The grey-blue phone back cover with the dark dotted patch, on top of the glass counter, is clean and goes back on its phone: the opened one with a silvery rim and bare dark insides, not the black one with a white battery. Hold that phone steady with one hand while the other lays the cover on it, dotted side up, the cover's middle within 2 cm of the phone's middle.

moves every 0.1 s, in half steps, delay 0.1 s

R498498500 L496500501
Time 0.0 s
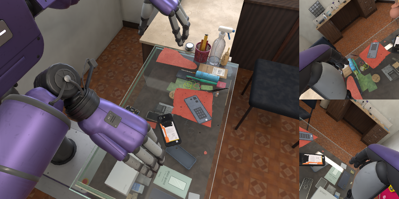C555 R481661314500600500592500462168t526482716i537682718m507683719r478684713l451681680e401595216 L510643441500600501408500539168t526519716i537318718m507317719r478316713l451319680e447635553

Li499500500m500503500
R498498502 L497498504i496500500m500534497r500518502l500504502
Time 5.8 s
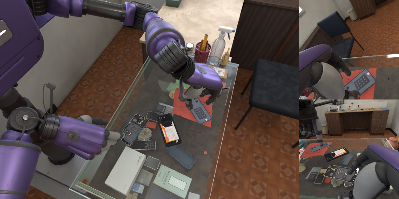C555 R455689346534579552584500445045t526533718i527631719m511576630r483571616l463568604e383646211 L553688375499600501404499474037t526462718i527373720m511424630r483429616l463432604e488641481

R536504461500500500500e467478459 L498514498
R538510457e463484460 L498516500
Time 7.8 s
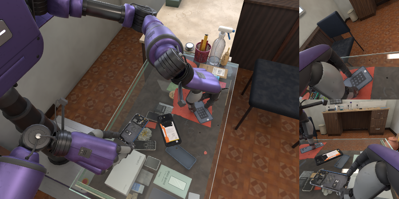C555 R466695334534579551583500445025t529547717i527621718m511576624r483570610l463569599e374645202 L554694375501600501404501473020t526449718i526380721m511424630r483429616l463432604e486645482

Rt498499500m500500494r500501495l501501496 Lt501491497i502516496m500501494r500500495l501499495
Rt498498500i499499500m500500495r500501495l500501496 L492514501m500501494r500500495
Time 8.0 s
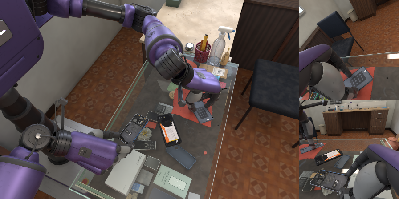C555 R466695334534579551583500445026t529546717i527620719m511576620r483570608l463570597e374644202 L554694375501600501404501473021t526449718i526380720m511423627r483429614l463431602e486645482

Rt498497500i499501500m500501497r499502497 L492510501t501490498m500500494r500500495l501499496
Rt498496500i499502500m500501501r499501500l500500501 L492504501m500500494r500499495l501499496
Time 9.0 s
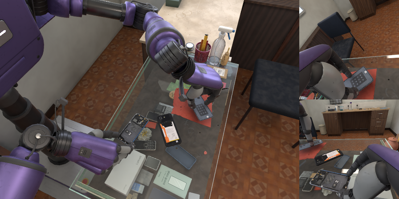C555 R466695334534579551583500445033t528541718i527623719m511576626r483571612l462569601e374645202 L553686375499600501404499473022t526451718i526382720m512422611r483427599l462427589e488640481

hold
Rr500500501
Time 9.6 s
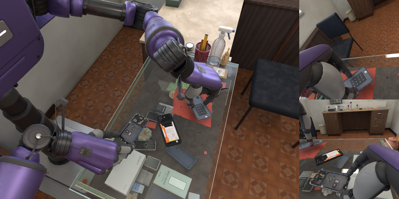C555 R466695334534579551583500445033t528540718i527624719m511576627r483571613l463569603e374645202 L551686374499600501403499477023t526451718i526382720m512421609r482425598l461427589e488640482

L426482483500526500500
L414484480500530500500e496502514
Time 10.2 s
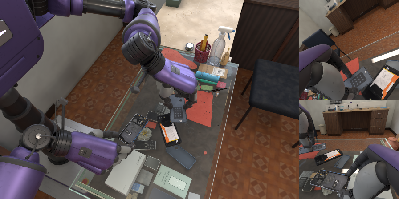C555 R466695334534579551583500445033t528540718i527624719m511575627r483571613l463569603e374645202 L524681368502600501401502510023t526451718i526382720m512421609r482425598l461427589e486641489

L406500479499534506500
L406504477499534506500e495508505
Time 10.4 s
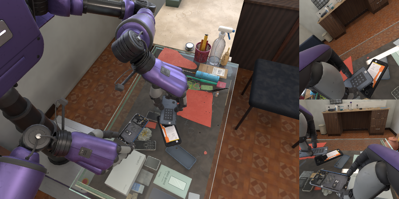C555 R466695334534579552583500445033t528540718i527624719m511575627r483571613l463569603e374645202 L514681366502600501403501523023t526451718i526382720m512421609r482425598l461427589e485642490

L404508476501534504500e498506502
L405512474499532504500
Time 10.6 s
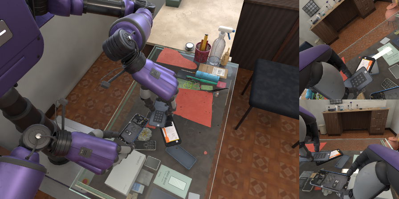C555 R466695334534579551583500445033t528540718i527624719m511576627r483571613l463569603e374645202 L504682364502600501406501535023t526451718i526382720m512421609r482425598l461427589e485642492

L407518473499530506500
L421520475499526506500
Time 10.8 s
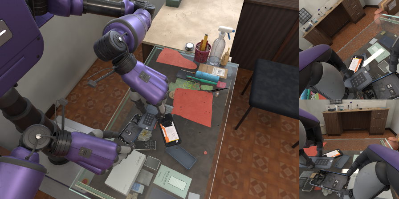C555 R466695334534579552583500445033t528541718i527624719m511576627r483571613l463569603e374645202 L494684361502600501411501546023t526451718i526382720m512421609r482425598l461427589e484643492

L435522477499522504500
L452520481499516504500
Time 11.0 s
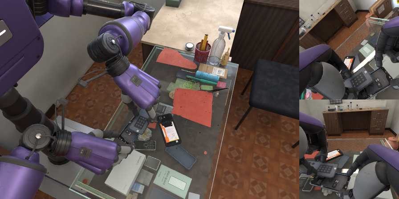C555 R466695334534579551583500445033t528540718i527624719m511576627r483571613l463569603e374645202 L486686358502600501416501554023t526451718i526382720m512421609r482425598l461427589e484646490

L468518485499510504500
L480516487
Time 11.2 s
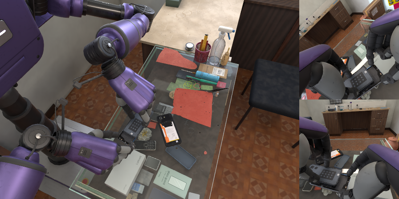C555 R466695334534579551583500445033t528540718i527624719m511576627r483571613l463569603e374645202 L481688356501600501419500559023t526451718i526382720m512421609r482425598l461427589e483648489

L484518486
L488514486
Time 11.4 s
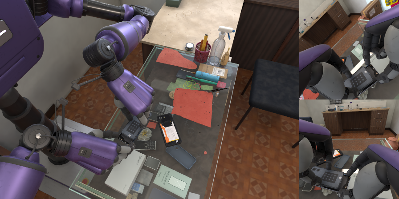C555 R466695334534579551583500445033t528540718i527624719m511576627r483571613l463569603e374645202 L480690355501600501420500560023t526451718i526382720m512421609r482425598l461427589e483649488

L490512488
L493506491
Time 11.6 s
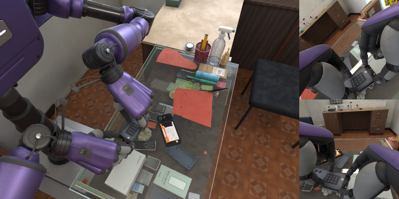C555 R466695334534579551583500445033t528540718i527624719m511576627r483571613l463569603e374645202 L478692353500600501420499560023t526451718i526382720m512421609r482425598l461427589e483650486

L495504495
L496500497
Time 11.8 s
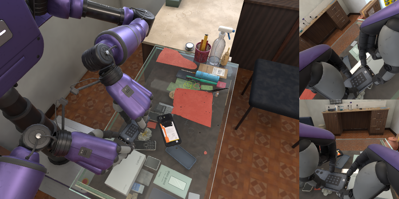C555 R466695334534579551583500445033t528540718i527624719m511576627r483571613l463569603e374645202 L478693352500600501420499559023t526451718i526382720m512421609r482425598l461427589e483651485

hold
hold
L498498500
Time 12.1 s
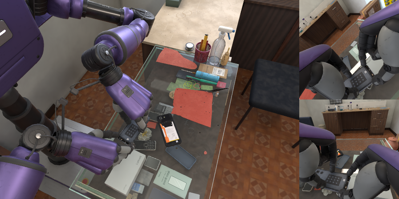C555 R466695334534579551583500445033t528540718i527624719m511576627r483571613l463569603e374645202 L478693352500600501420499559023t526451718i526382720m512421609r482425598l461427589e483652485

L498496500t501488497
Lt501493498i502509498m500501503r500501503l501501503
Lt501501499i501501499m499503511r500502506l502503508
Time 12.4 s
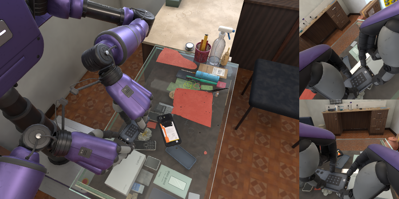C555 R466695334534579551583500445033t528540718i527624719m511576627r483571613l463569603e374645202 L478693352500600501420499560023t526451718i526382720m512421609r482425598l461427589e483651485

Lt500507499i500495499m499502517r500504513l502506511
Lt500508500i499494500m499501514r500502508l501503510
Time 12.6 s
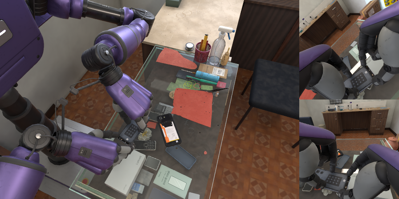C555 R466695334534579551583500445033t528540718i527624719m511576627r483571613l463569603e374645202 L478693352500600501420499560023t526452718i527383719m511424617r482427603l462429594e483651485

Lm500500508l501501507
L498496502t500504500i500497500m500500504r500500504l501500503e502494502
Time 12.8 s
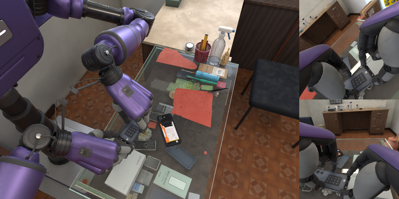C555 R466695334534579551583500445033t528540718i527624719m511576627r483571613l463569603e374645202 L478693352500600501420499560032t526458718i526377720m511424626r482429610l462432601e483651485

L498492502t500507500i500494500m500499503l501500502
L498484500t500503500i500498500m500499502r500500504
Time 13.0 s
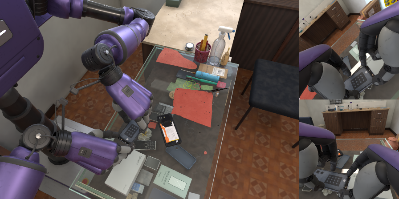C555 R466695334534579551583500445033t528540718i527624719m511576627r483571613l463569603e374645202 L478692352500600501420499559035t526461718i526375720m511424629r483429612l463432603e483651485

R498498502 L498474502t500509500i499492500r500501503
R498494500 L501462506t500515500i500485500
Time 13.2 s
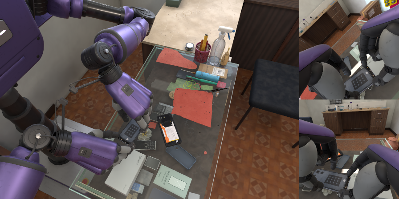C555 R466695334534579551583500445033t527540718i527624719m511576627r483571613l463569603e374644202 L478689352500600501420500559042t526465718i526371720m511424630r483429615l463432604e484649485

R496486499t499499500i499501500m500501501r500500501 L505450511t500516500i500484500r500500501
R494478497t499497500i499503500m500501502r500499502l500500501 L508442515
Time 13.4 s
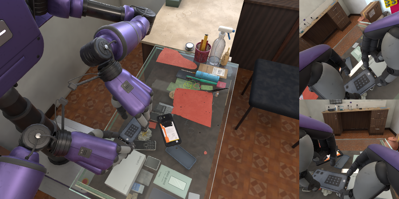C555 R466695334534579551583500445033t527540718i527624719m511576627r483571614l463569603e374644202 L478686353500600501420500559056t526474718i526361720m511424630r483430616l463432604e484648485

R491468493t500487500i500512500m500501502e499476490 L513440522
R490460488t500480500i500519500e496468483 L516442529
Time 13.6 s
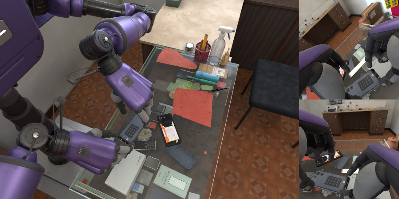C555 R465691333534579551583500445041t526536718i526629720m511576629r483570615l463569604e374642201 L480678355500600500420500559065t526481718i526355720m511424630r483430616l463432604e486643486

R485450480t500483500i500516500e485464476 L518446533
R480446471e476462468 L516452531
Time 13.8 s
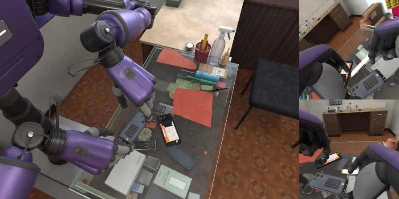C555 R464686331534579551583500444062t526522718i526643720m511577629r483570615l463569604e373638199 L482672359500600500420500560065t526481718i526355720m511424630r483430616l463432604e486640489

R476446468e473460466 L514460526
R476450468e470462468 L511470522
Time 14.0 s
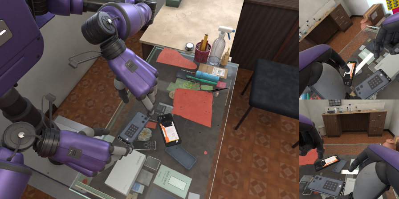C555 R461680327534579551583500444066t526519718i526645720m511577629r483570615l463569604e371634195 L484667362500600500420500560065t526481718i526355720m511424630r483430616l463432604e487637492

R481458475e472468472 L510478516
R486468482 L505484511
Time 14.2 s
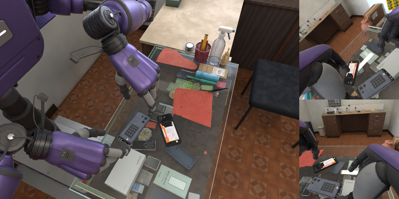C555 R459675324534579551583500444066t526519718i526645720m511577629r483570615l463569604e368630192 L486665364500600500420500560065t526481718i526355720m511424630r483430616l463432604e487635494

R491484491 L501492506
hold
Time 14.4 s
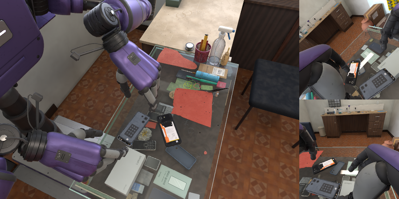C555 R458673323534579551583500445066t526519718i526645720m511577629r483570615l463569604e367629191 L486664365500600501420499560065t526481718i526355720m511424630r483430616l463432604e487635495

hold
hold
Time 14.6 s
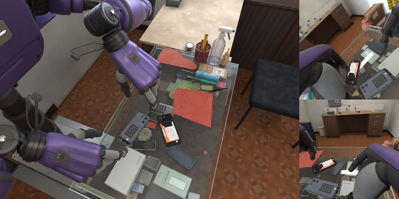C555 R458673323534579551583500445066t526519718i526645720m511577629r483570615l463569604e366629191 L486664365500600501420499560065t526481718i526355720m511424630r483430616l463432604e487635495

R498498502
hold
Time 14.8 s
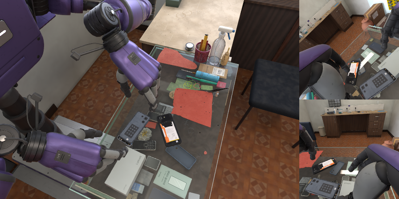C555 R458673323534579551583500445066t526519718i526645720m511577629r483570615l463569604e366629191 L486664365500600501420499560065t526481718i526355720m511424630r483430616l463432604e487635494

hold
hold
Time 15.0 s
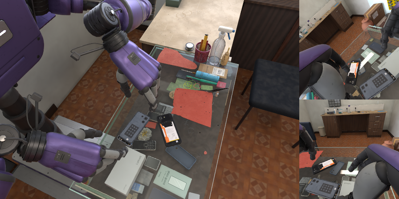C555 R458673323534579551583500445066t526519718i526645720m511577629r483570615l463569604e366629191 L486664365500600501420499560065t526481718i526355720m511424630r483430616l463432604e487635494

hold
hold
